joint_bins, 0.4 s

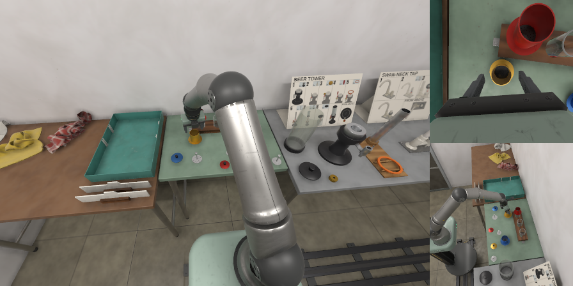R joints -15 44 4 87 -8 35 12, 654 196 94, 25 6 -97, 21 -98 0, 76. Torso joints 517. Base. Camera 9 143 725, 64 -6 -76, -9 -100 0

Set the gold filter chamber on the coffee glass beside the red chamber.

127 139 126 129 127 115 129 176 128 128 128 128
